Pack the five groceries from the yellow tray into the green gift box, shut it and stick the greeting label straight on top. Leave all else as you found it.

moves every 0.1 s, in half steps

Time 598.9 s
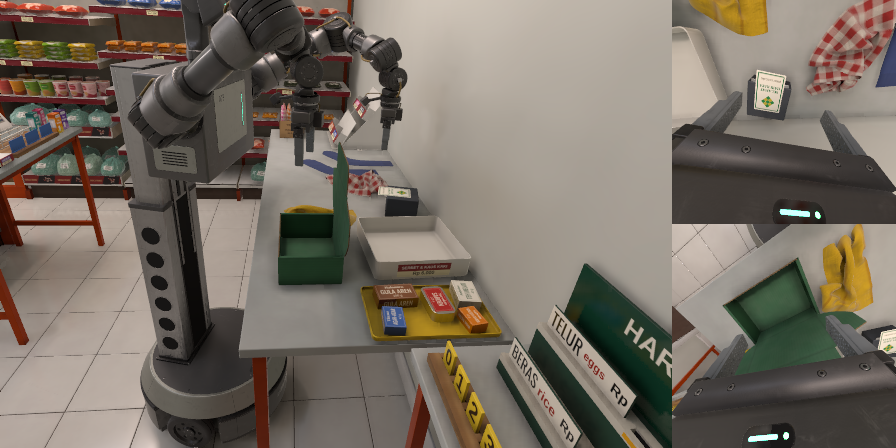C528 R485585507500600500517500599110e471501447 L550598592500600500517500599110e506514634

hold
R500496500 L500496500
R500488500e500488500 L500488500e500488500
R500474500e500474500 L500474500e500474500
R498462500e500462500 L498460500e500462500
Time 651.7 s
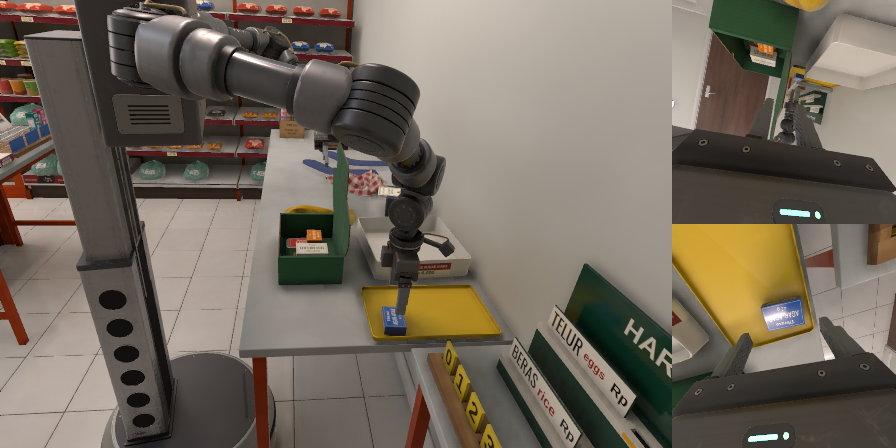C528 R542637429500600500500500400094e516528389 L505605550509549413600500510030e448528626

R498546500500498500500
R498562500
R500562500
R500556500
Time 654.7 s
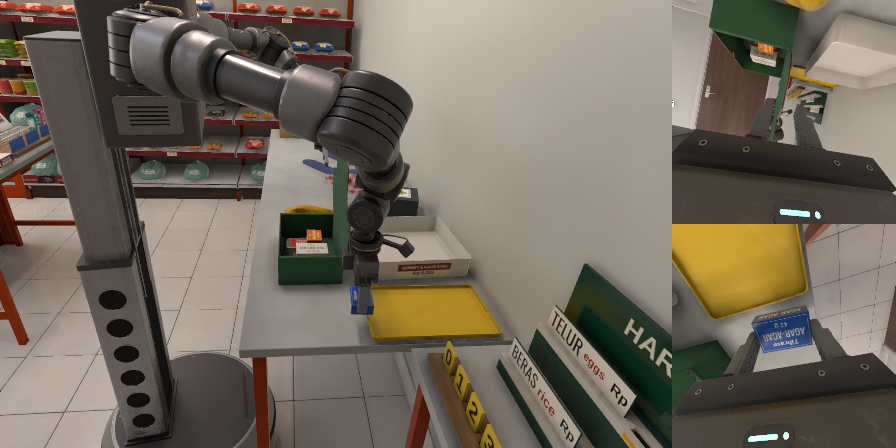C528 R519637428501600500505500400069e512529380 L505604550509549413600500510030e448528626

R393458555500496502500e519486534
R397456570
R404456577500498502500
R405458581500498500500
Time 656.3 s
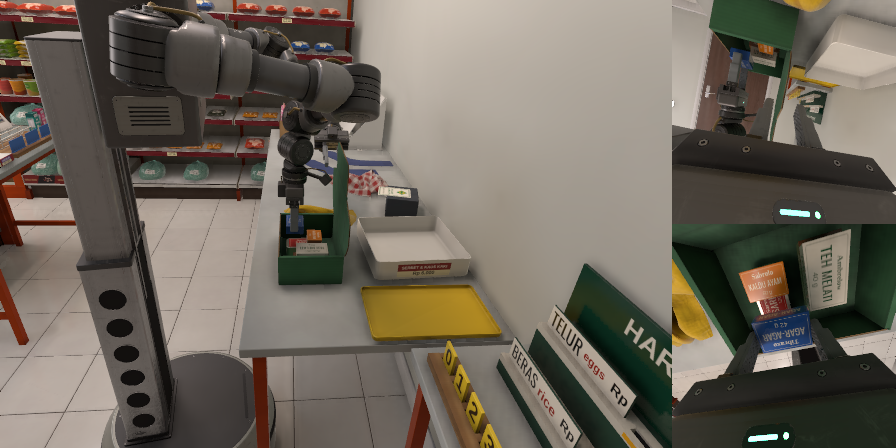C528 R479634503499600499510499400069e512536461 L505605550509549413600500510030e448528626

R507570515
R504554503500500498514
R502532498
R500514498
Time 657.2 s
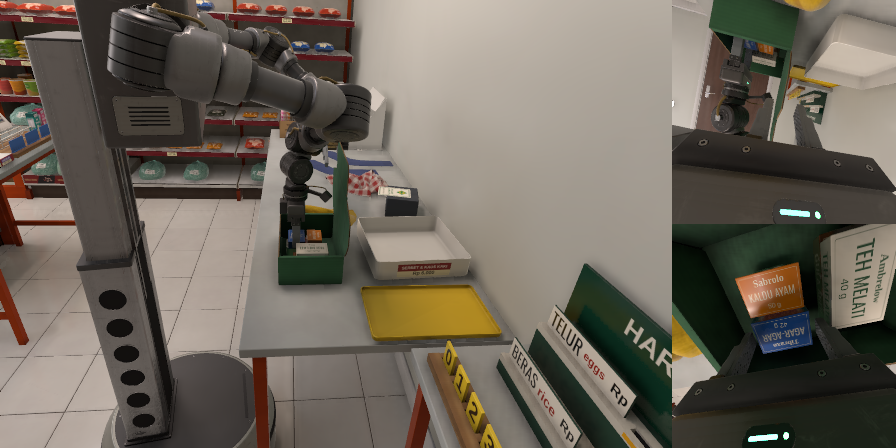C528 R480646505500600500510500400083e509545462 L505605550509549413600500510030e448528626

R500476500502502500460
R500452500506508501460
R498434498515524505460e529460460
R494430489527540507466
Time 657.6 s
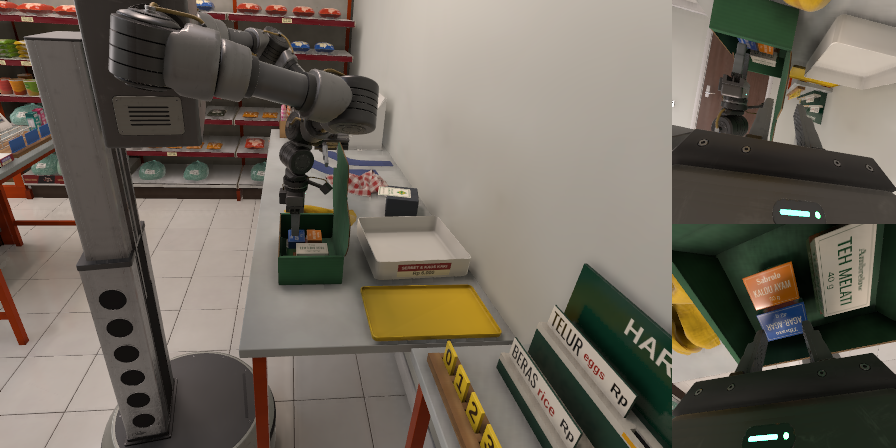C528 R480637505499600507499507400042e512540459 L505605550509549413600500510030e448528626

R485420469536554512500
R479416448540562517500
R478418425541560521500
R483426410539556523500
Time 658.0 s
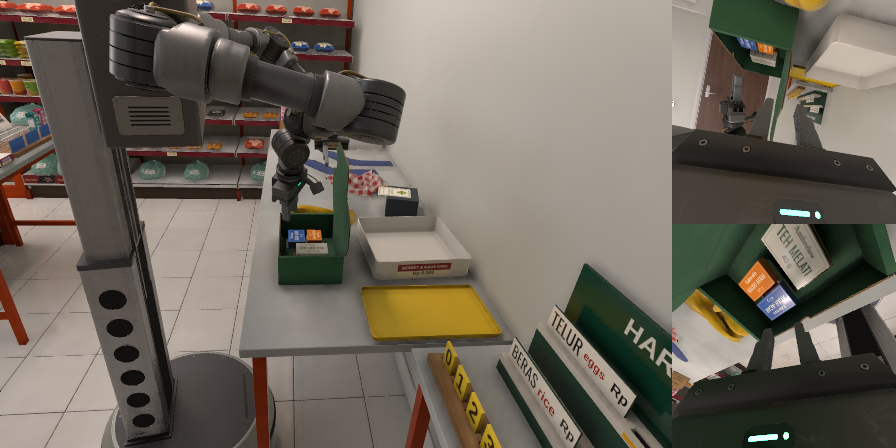C528 R476620493496594534459530414030e520537432 L505605550509549413600500510030e448528626

R500436396534550524500
R516446393530544525500
R533454390526538525500e419492249
R544458388526534525500e388474264
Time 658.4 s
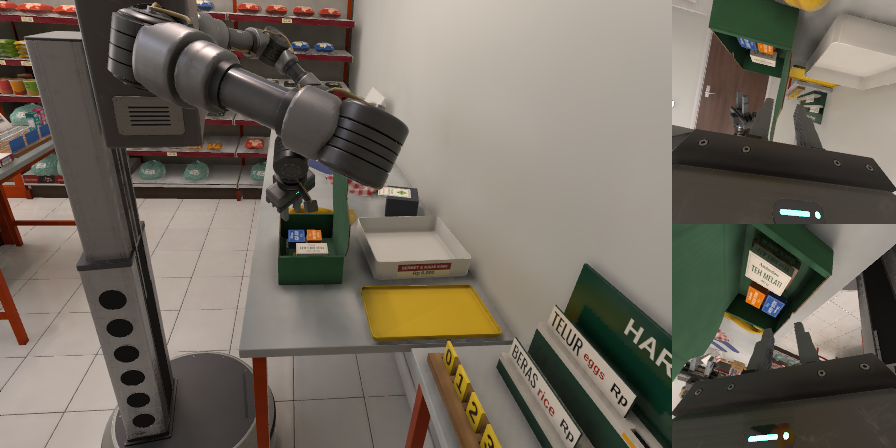C528 R480609472494584554430535437030e512538385 L505605550509549413600500510030e448528626

R551462391525530522500
R557466394524530524500
R564468397524530526500
R570472400524528528500
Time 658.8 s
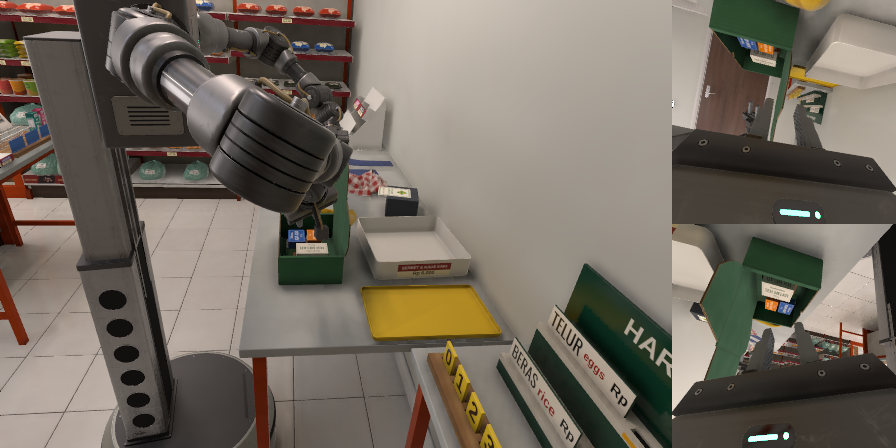C528 R492603451493573568414530459030e487530349 L505604550509549413600500510030e448528626

R578478410525528533500
R584484427526530537500
R586498462528528539500
R582510494526526537500
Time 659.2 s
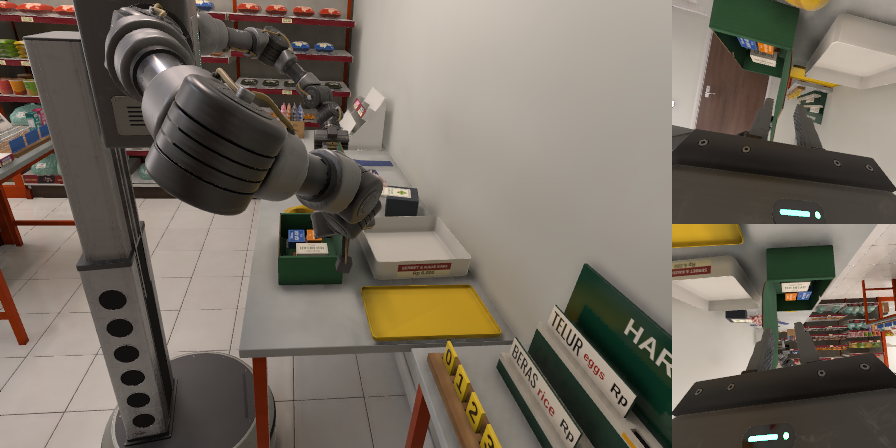C528 R508600439492557581403512481030e476527341 L505604550509549413600500510030e448528626

R561522523521518532500
R537524535514514523500
R513516529508508512500
hold
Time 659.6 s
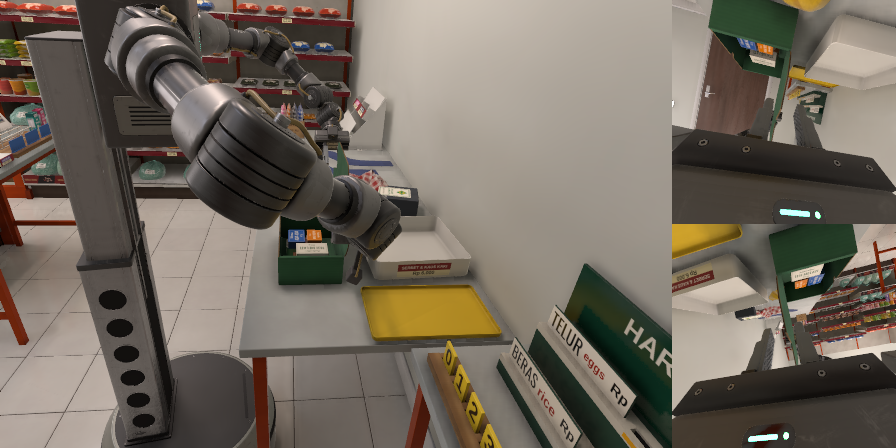C528 R516604444491549587400500490030e482533346 L505605550509549413600500510030e448528626

hold
hold
R500500500
R502506513e511502508 L502508490
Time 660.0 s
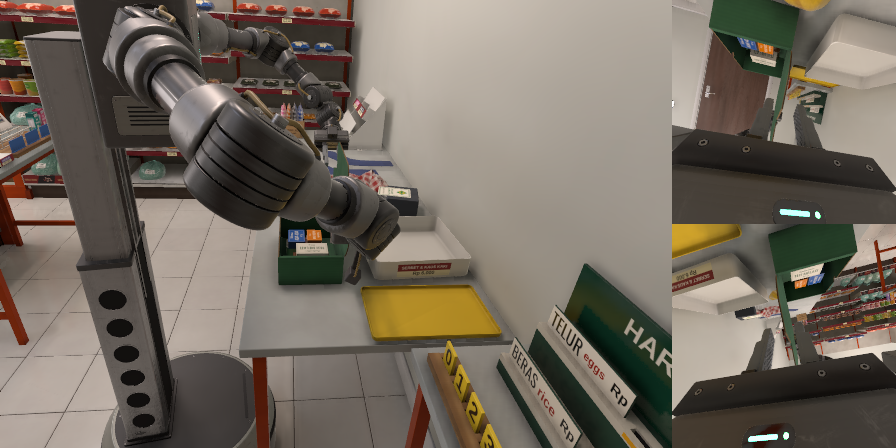C528 R515604444492549587400500490030e482533346 L505605550509549413600500510030e448528626

R500518535500498500500e525510521 L503518470
R497528552 L504528452
R495534562 L506530444
R494532558 L507530446
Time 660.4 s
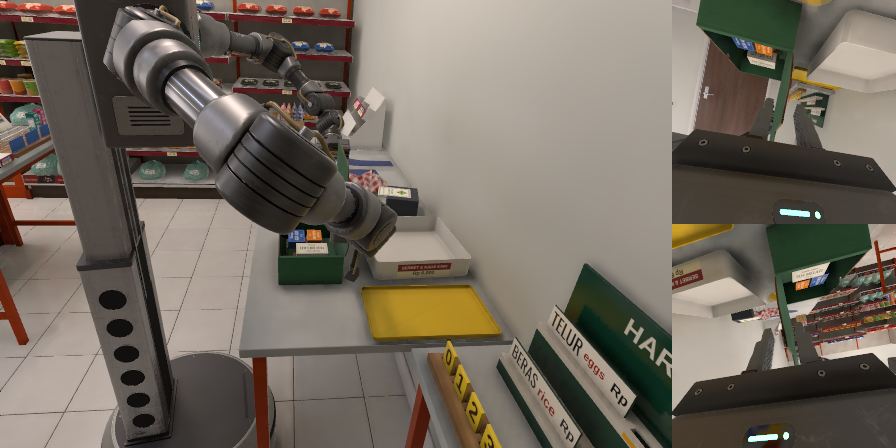C528 R515610455490548587401500489030e487537351 L506610541508549413600500510030e452533623

R496526548 L505524456500498500500
R497516532 L501516470
R498508514 L498506486
hold
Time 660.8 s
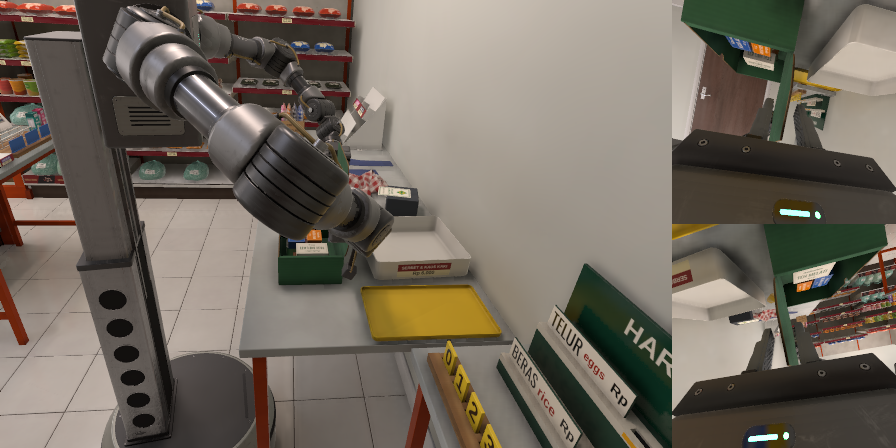C528 R514613460491549587401500489030e491541356 L506613535509549413599500510030e454536620

L500500500
R500500500500500500470 L500500500500500500470
hold
L500500500
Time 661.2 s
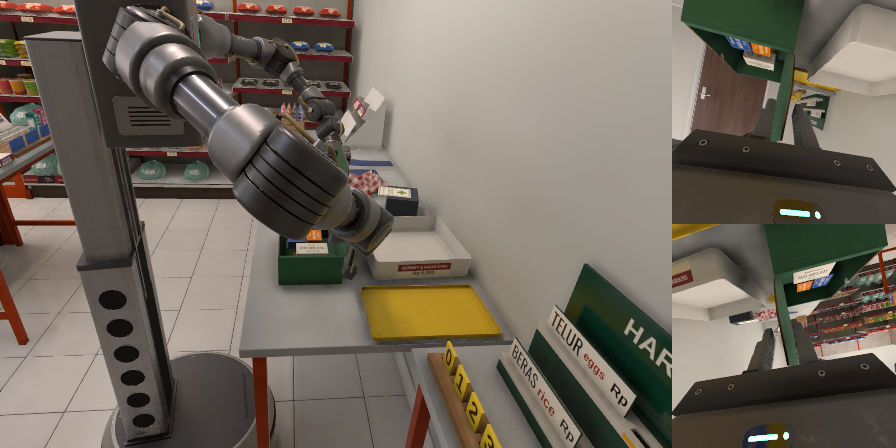C528 R514613460491549587401500489020e491541356 L506613535509549413599500510018e454536620

hold
hold
hold
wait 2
R494500499500514500500 L496500499500488500500
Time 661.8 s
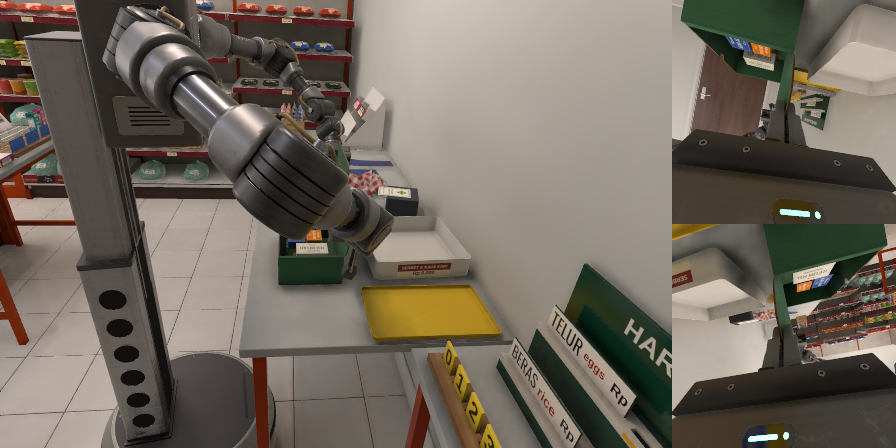C528 R514613460491549587401500489002e491541356 L506613535509549413599500510002e454536620

R490500500500528500500 L490500498500474500500e465508524
R484500501500542500500 L485500495500458500500e450514534
R479500503500548500500 L481500495500450500500e444522533
R479500505502554500500 L481500491498446500500e443534527
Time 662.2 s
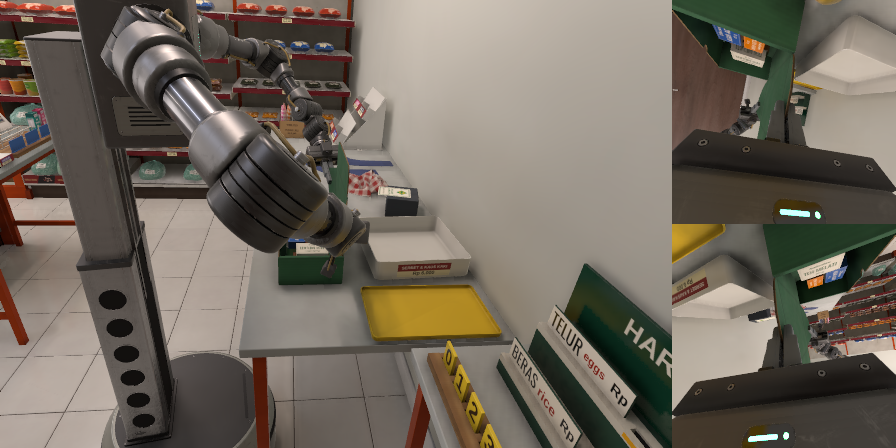C528 R512613460513549586401500514002e484544351 L504613535530549418594500534002e446539625

R481500507502554500500 L484500489498446500500e448538519
R482498509502554500500 L484500487498444500500e458544509
R484498511502554500500 L486500487498446500500
R483498515502554500500 L486500485498446500500
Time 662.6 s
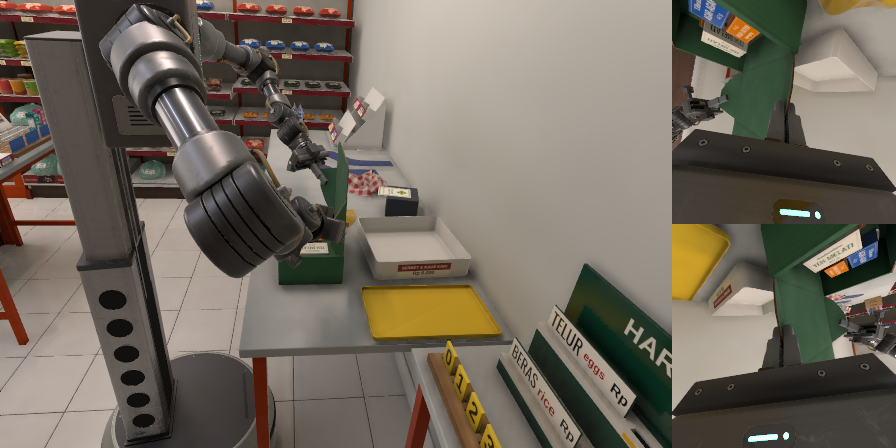C528 R508613461544549575413501550002e478552350 L501613533559549436574499567002e437547628

R485498516502554500500 L489500484498446500500
R487498518502554500500e451642573 L489498482498446500500
R486498520504552499500e422666602 L491498480498448498500
R486500522504552499500e376682631 L494500479498450498500
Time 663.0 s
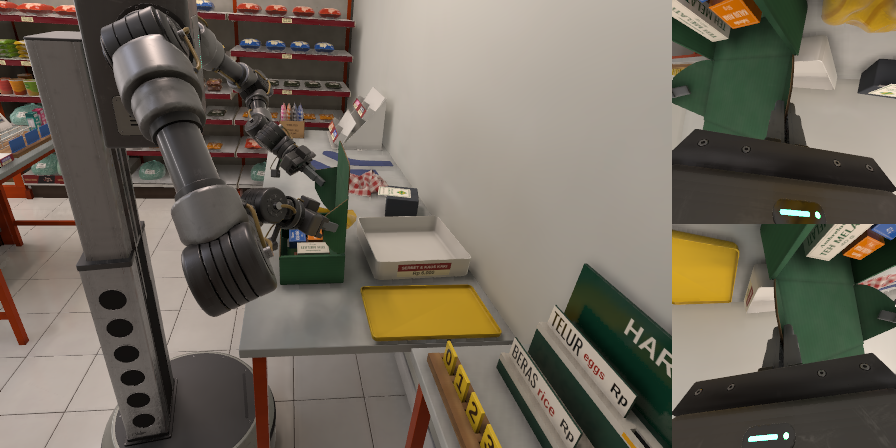C528 R506612464569549553438501579002e468579364 L499612530579549463543499590002e433566620

R484502522504552499500e336668654 L494500477497452495500
R482502519505552495500e315632667 L492500474495452491500
R481504519506552489500e320588662 L486504473496450487500e401664296
R475510514508546479500e343544621 L480510476498452477500e380622315
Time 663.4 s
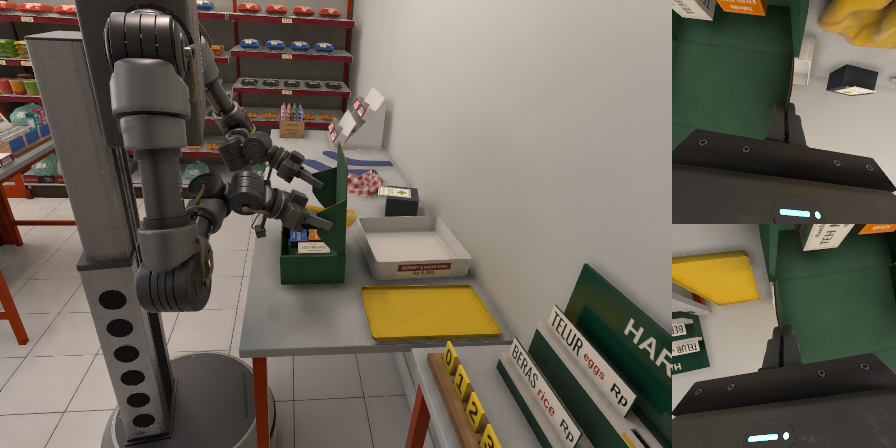C528 R503613467586545525472501596002e433607397 L497613527589546492509499600002e420599588

R472514511507538469500e371514575 L473514481498460467500e379574364
R469518505509524459500e397496523 L469518489499474457500e392534431
R467524502508512451500e416486494 L466524494503488450500e401514471
R465528500507502448500e431484490 L468528499505496448500e414504483
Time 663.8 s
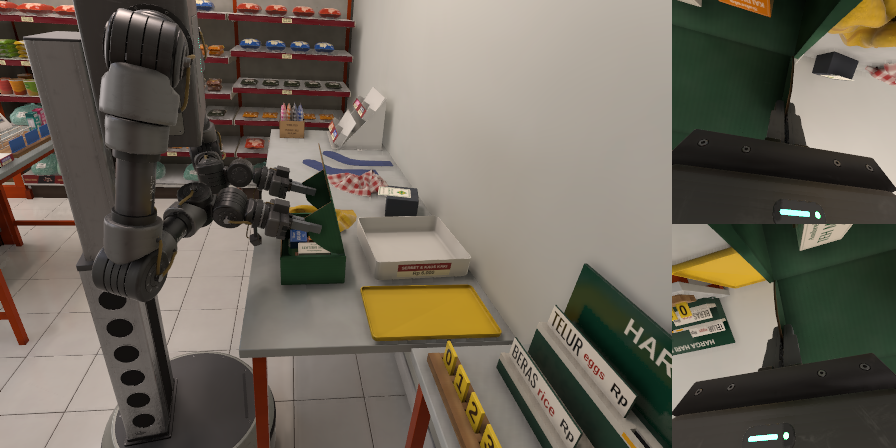C528 R498617468597520510490500600002e411608405 L492617524597521510489500599002e398609570

R468532499505500450513e448490505 L468530497505498450500e427504473
R472530497503500458500 L474528496505498456500e446506462
R480524499503500468500 L481524495504500466500e462504459
R490514500503500480500 L489514496503502480500e478502474
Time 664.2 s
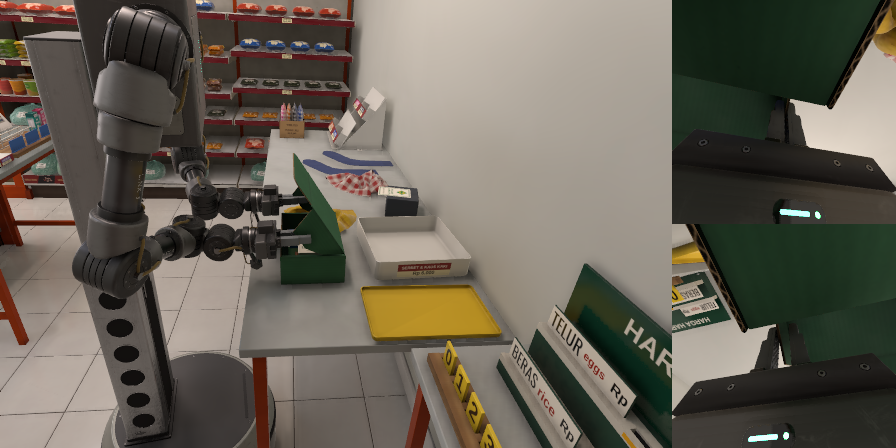C528 R492623468599491510490499599015e405607406 L487622523599491512488501599002e387609564

L494506497
L498500500501500496500
hold
hold
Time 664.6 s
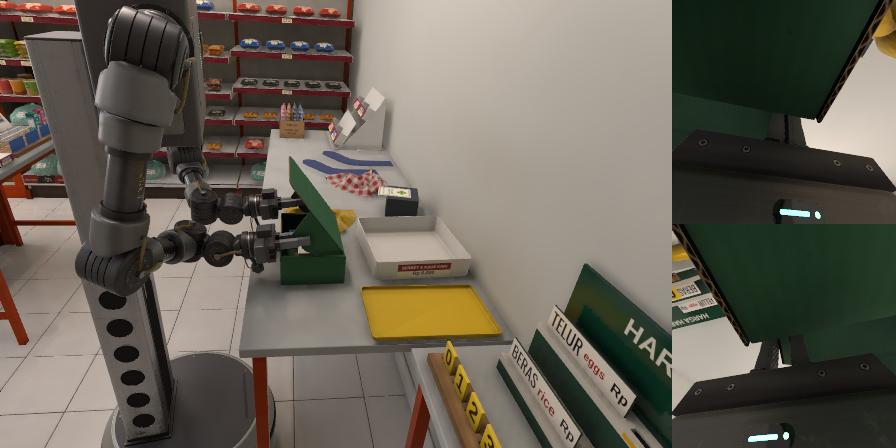C528 R492623468599487510490499599015e405607408 L486624523599488511489500599002e385609562

hold
hold
R470504497
R444508494498500502500e452486498
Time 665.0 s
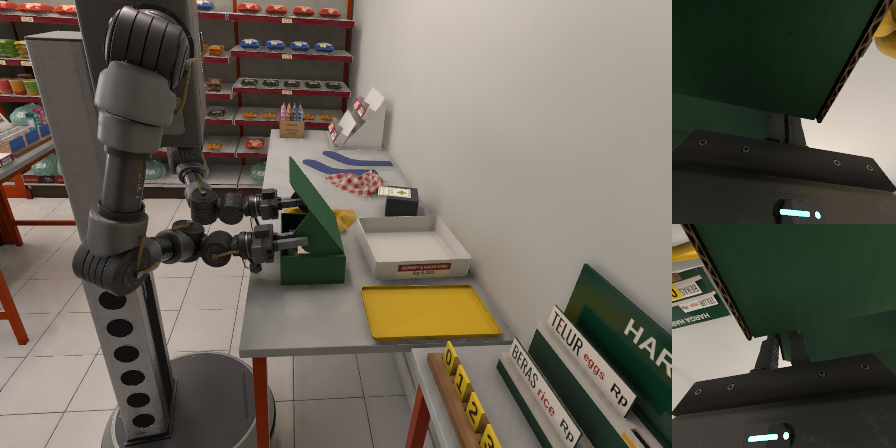C528 R489624467599487510490499599015e404607407 L486624523599488511489500599002e385609562

R436510495493498507500e441480490
R452508496488494512500e458480474
R466510494475486526500e482480442
R475514492461478538500
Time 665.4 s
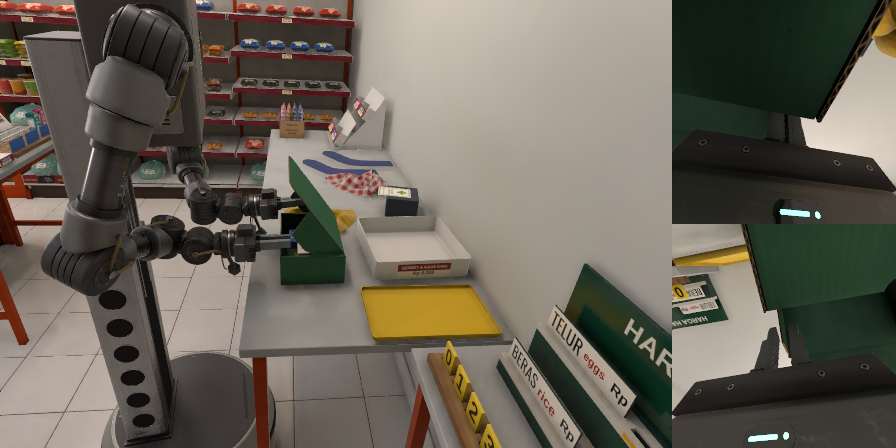C528 R479626467599502517483510598015e395603402 L486624523599488511489500599002e385609562

R479514482453470547500
R482510473449464548500
R491504460451458548500
R501498447451452548500
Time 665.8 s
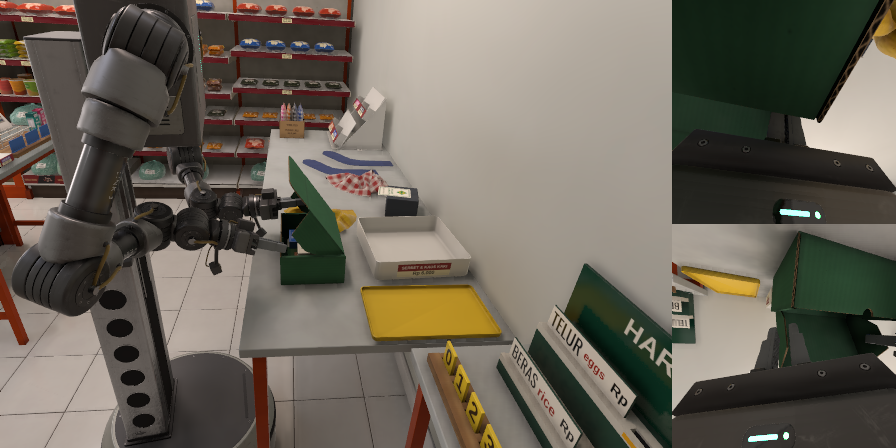C528 R476627460585541533452531582015e399597381 L486623523599488511489500599002e385609562

R519492434455448547500e624454371
R532490434462448542500e680434364
R541490448472460532500
R546492467482474521500
